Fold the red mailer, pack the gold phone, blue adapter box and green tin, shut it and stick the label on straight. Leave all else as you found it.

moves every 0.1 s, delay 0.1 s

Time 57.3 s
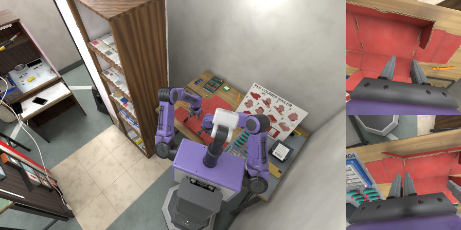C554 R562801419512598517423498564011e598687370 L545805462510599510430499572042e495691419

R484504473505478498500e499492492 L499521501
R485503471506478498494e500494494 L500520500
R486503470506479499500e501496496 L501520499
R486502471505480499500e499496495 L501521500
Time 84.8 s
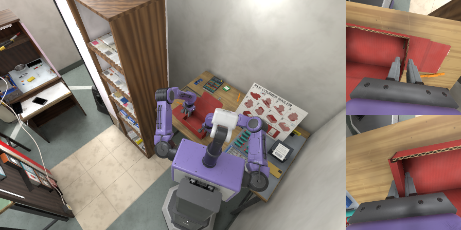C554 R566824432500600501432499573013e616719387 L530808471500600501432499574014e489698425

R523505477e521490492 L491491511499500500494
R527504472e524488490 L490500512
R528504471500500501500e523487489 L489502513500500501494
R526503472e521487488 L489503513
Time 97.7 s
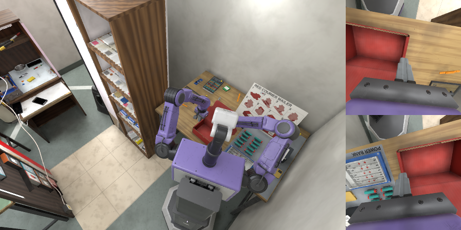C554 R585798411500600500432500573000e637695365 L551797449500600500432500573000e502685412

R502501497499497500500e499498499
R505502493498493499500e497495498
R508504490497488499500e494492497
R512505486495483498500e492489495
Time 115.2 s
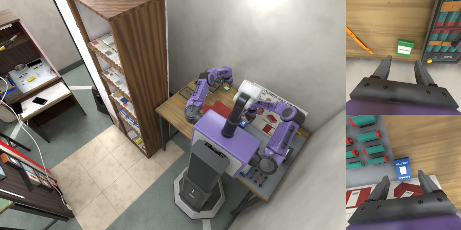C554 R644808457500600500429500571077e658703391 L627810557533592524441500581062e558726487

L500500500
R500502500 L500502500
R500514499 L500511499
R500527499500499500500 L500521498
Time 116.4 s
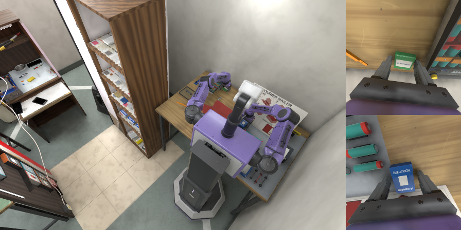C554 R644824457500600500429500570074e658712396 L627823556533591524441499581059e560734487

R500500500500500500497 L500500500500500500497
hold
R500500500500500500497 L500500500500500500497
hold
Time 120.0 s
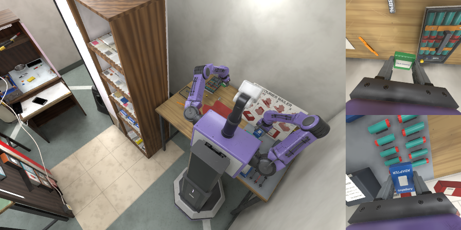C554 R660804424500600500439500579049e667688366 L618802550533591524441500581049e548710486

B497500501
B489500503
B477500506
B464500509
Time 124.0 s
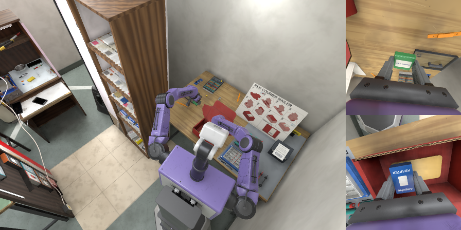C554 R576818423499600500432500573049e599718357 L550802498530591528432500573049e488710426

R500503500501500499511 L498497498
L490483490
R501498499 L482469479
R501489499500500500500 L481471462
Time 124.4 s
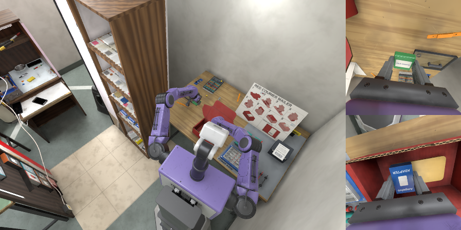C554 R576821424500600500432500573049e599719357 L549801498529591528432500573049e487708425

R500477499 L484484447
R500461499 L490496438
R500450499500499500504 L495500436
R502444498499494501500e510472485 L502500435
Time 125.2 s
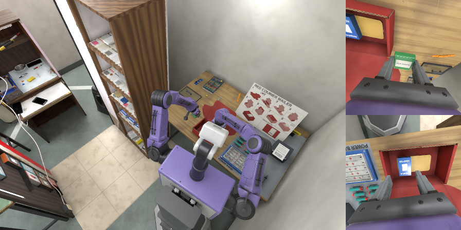C554 R578795421498600500422498563064e605704349 L545793458530591529432500573049e487681404

R534495454498466506500e551497464 L545502456
R536497455498466506500e551504463 L538515464
R539496459498466506500e548509463 L525530473
R543493472498466506500e539513468 L512542484
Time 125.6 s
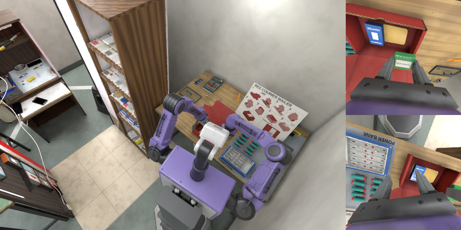C554 R589791405491600497404492526064e623701336 L560795442530591529432499573049e503678393

R547488488498466506500e529518479 L504546494
R544481508498466506500 L500546499
R536476520498468506500 L499543501
R521482519498478504500 L499533500
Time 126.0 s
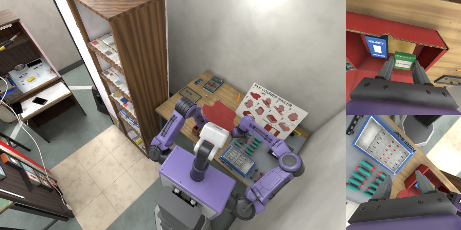C554 R605787398486598490403484484064e634707327 L563810438530591528432500573049e517687394

R509491510 L499521500
R501498502500497500500 L499509499
hold
hold
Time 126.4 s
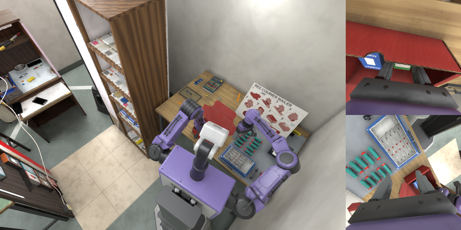C554 R611782403484598486408480465064e633709330 L563820438530591528432500573049e523693396

hold
hold
hold
hold
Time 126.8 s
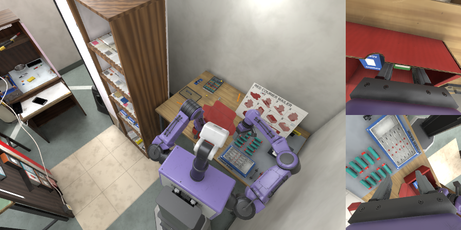C554 R611782403484598486408480465064e633709330 L563820438530591528432500573049e523693396

L500499500
hold
hold
L500499500
hold
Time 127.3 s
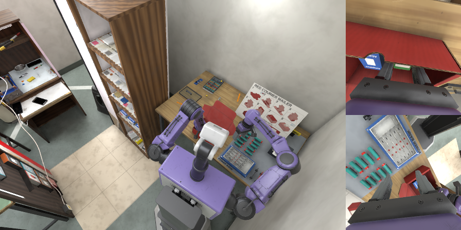C554 R611782403484598486408480465064e633709330 L563820438530591528432500573049e523693397

hold
hold
R501500500 L500501501499500500511
R502500501500501499500 L501501501
L501492501
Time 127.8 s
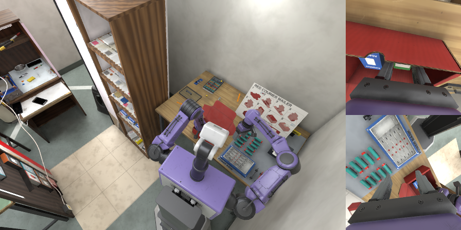C554 R611782403484598486408481465064e633709330 L563820438530591528432500573060e522693397

L501478500
L500460500
L499448500500501501504
L497444501499507503500
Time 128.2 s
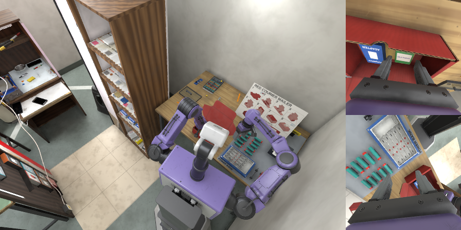C554 R611782404485598486408481466064e633709330 L563813438530591527432500573060e518689396

L495449503498515505500
R499500501 L485463512497523507500
L475478523496529508500
L467490530495533509500e429527549
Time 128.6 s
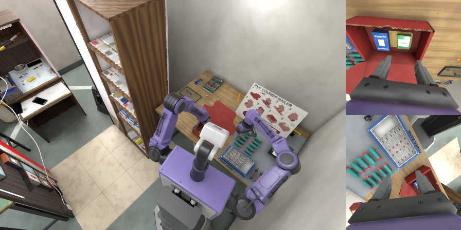C554 R611782403485598486408481466064e633709330 L561795439529593521444498583064e499680398

L463496533495534510500e439534544
L463498534496534510500e453536534
L465498534496533510500e469533526
L469497535496533510500e484531522
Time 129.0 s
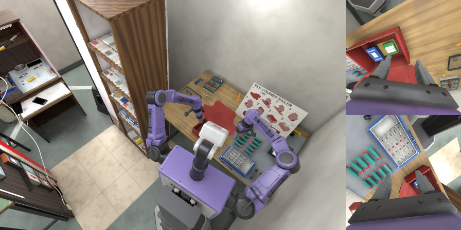C554 R611782404485598486408481466064e633709331 L549792451523597505483499599064e476690414

L475495538496533511500e499528519
L486493541496534511500
L499491542496534510500
L513489540496534510500
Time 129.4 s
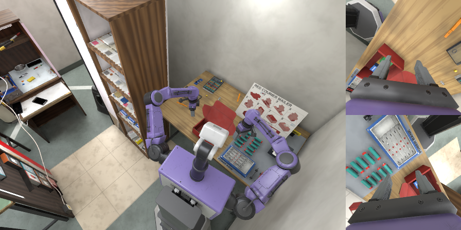C554 R611782403485598486408481466064e633709330 L539790465510599492525505597064e474701422

L523489535496533510500
L529489529497531509500
L530491524497528508500
L524493517498521506500
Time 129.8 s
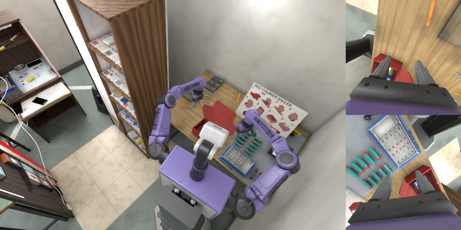C554 R611782404485598486408481466064e633709330 L547786480491599485564517575064e500717426

L515497509499513504500
hold
hold
hold
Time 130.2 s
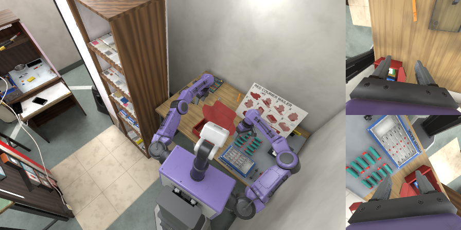C554 R611782404485598486408481466064e633709331 L552785483484598485574521564064e509725424

hold
hold
hold
R500500501500499500497 L501500499500500500497
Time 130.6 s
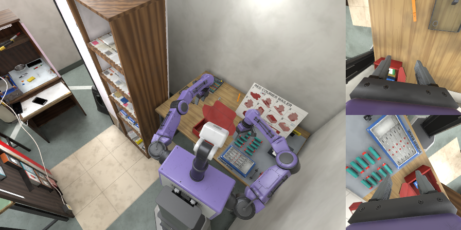C554 R611782404485598486408481466064e633709331 L552785483485598486574521564064e509725424

R499503507500494501500 L504501494500501500500
R498507514501489502500 L509503488
R496508519501490502500 L512504483500501500500
R493507520501494501500 L514504482500501500500
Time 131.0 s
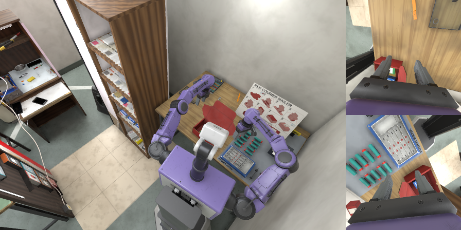C554 R611783406485598486410480460061e632711333 L553785481484598486575521563061e509723424

R490504520 L514502482
R489503518501499500500 L513501483
R492502512 L508500489
R497501506501500500469 L504500494500500500469
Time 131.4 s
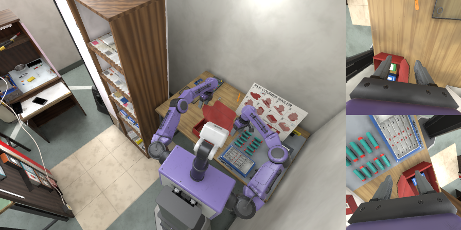C554 R608785413485598485413480455061e627714340 L558786475484598486575521562061e508719423

hold
hold
L500500500
R500499499500500500470 L500500500500500500470
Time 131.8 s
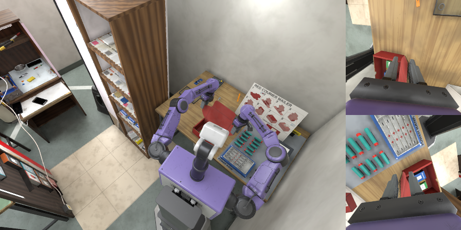C554 R607785415485598486413480455030e627715341 L559786473484598486575521563030e509718423

hold
R499500500
hold
Re502504501
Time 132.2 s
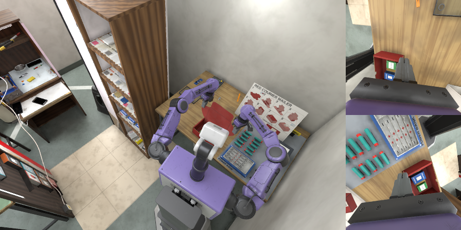C554 R607785414484598486413480455002e627715341 L559786473484598486575521562002e509718423

Re506511500
Re510519499
Re511524499
Re511528499
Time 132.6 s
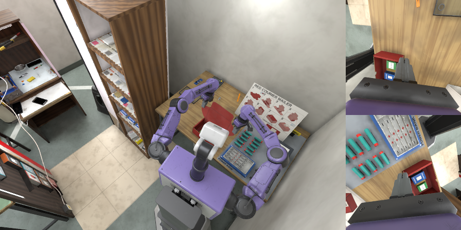C554 R607785414485598486413480455002e629718340 L559786473484598486575521562002e509718423

Re509527499 L500500499500499499500
R495499499500506498500 L497500496502491499500
R490499496500515495500e504502497 L493499492504481500500
R486498495500521494500 L490498488506474500500
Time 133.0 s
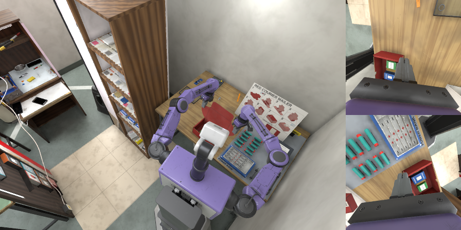C554 R607785414485598486412480457002e632726340 L559786473484598487574520565002e508717423

R485498495500523494500 L489498486506471499500
R485499496500524494500 L490499485506470499500e476474496
R485499497500524494500 L492499484506470499500
R484499497501524494500 L493500483505469499500
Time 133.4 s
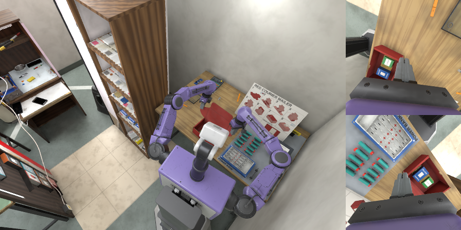C554 R602785412490599491401489487002e633721337 L555785468489599491544513589002e498705421

R484499498501524495500e495488501 L494500483505469498500
R484500499501524495500 L495501483505470498500
R485501500501525496500 L497501483505470498500
R485501501502525496500 L498501483504470498500
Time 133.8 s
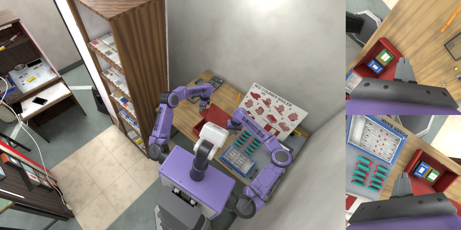C554 R597785411494600494401495514002e631718337 L552785463493600494512506599002e494699418

R486501502502525496500e491489504 L500502483504470497500
R486501503502524496500 L501502484504470496500
R486502503503524497500 L502503484504470496500
R487502504503524497500 L503503484503470496500
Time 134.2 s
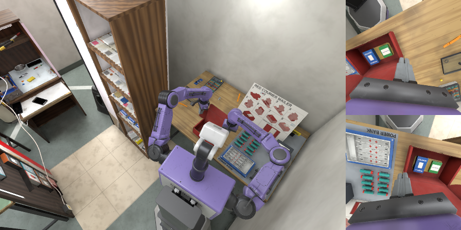C554 R592785412499600498410500544002e628713338 L552785457498600498475501597002e494691413

R487502504503524498500 L504503485503470496500
R488502506503524498500e486490506 L506503486503470496500
R489502506504524498500e487491505 L506503487503471495500
R489505502507518495500e487488503 L503506488506477492500
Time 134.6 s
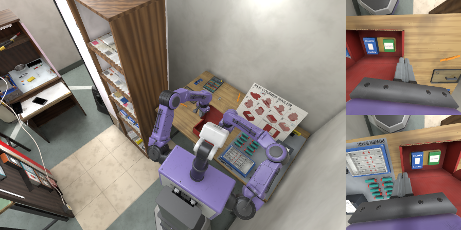C554 R587786413503600502428501569002e623708340 L553786451502600502441500581002e496686407

R489508497511510490500e486483500 L497510490509487488500
R489511493514504487500 L492513490513494485500
R489512491515501485500 L489515491514498484500
R490514491515500484500 L489516491515499484500
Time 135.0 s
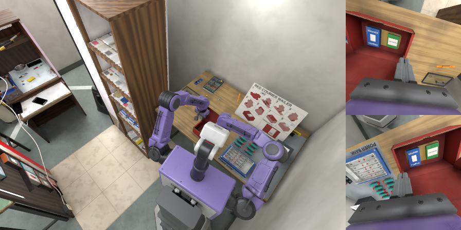C554 R584789413515598514440498580002e618702341 L553789447515598514426502567002e495680400

R491515492515500484500e465481506 L491518492515500484500
R492516493516500484500e460486509 L492519493515500484500
R493516493515500484500e456490511 L493519494514500485500
R495512495512500488500e465494508 L495514496510500490500
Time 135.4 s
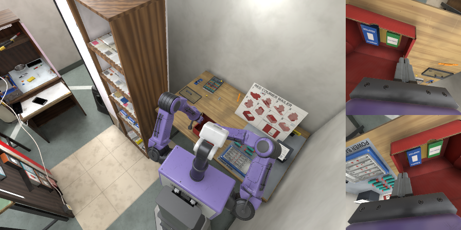C554 R580796410537587534439495579002e602695344 L549795444538586535427506568002e500677392

L497508498
L499503500500499500500
R500498501 L500502500
hold
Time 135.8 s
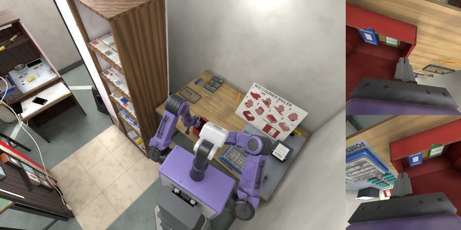C554 R579798409543581539439494579002e598694345 L548797443545580541427506568002e503677391

R500499500501500499515
R501498500500498499500
R502497499497496499500
R499492496496495499500
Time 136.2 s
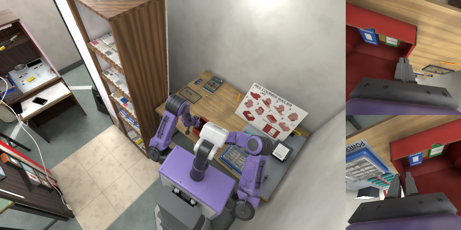C554 R579798409543581539439494579017e598694345 L548797443544580541427506568002e503677391

R495486493497496498500
R492482490498496498500
R491480489498497499500
R492472483496497503500e514485480
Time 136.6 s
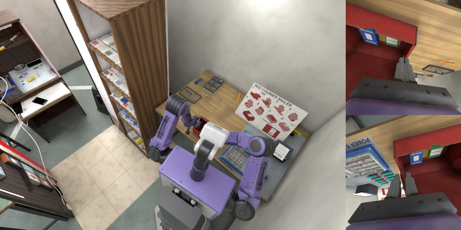C554 R578793406542582539434499575017e599690341 L549797443544580541427506568002e504678391

R493462477494499508500e528484471
R494453479492499512500e537487466
R495448488491499514483e535492469
R493447503490499514500e528499479
